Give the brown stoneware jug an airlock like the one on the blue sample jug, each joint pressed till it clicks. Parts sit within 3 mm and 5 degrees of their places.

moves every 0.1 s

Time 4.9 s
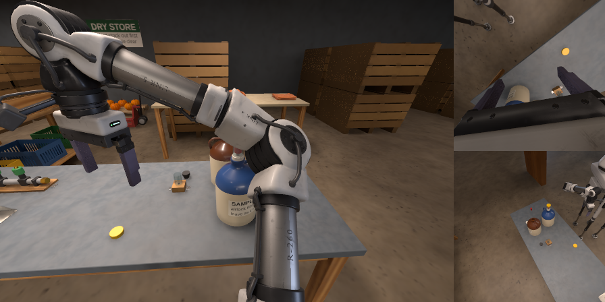C528 R441556321500600499407501537110e521539319

hold
R500498500
R500493500e500493500
R500487500e500486500
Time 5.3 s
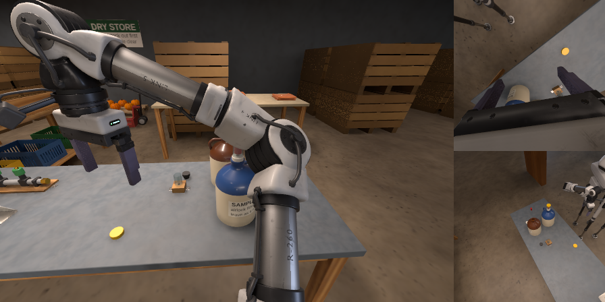C528 R441555321500600499407501537110e521540319

R500481499e500480500
R500476500e499478499
R500473500e498477499
R500476500e499478500
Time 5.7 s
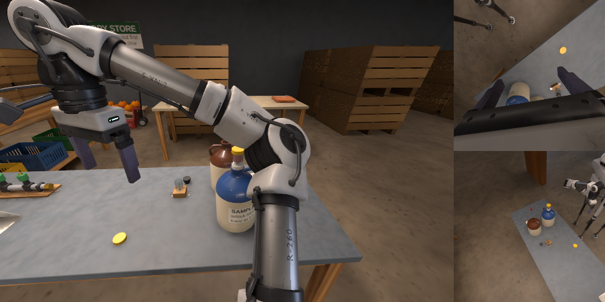C528 R441554321500600499407501537110e520539319

R500478500e500478500
R500480500e501479500
R500480500e500479500
R500480500e500479500
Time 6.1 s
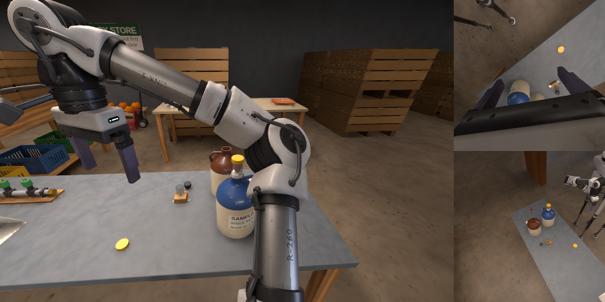C528 R441554321500600499407501537110e520539319

R500479500e500479500
R500478500e500479500
R500480500e500479500
R500480500e500479500
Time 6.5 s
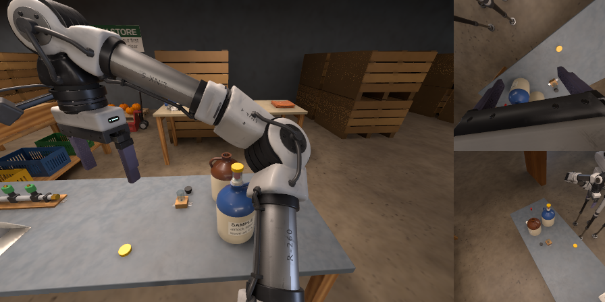C528 R441554321500600499407501537110e520539319

R500479500e500479500
R500480500e500480501
R500485500e502482502
R500491500e502488501
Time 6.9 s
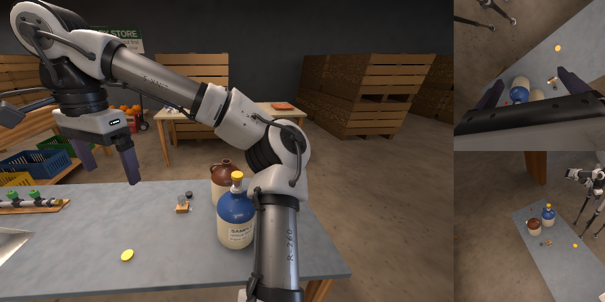C528 R441556321500600499407501537110e520540319

hold
hold
R513503507500501500460
R526507513500503500460
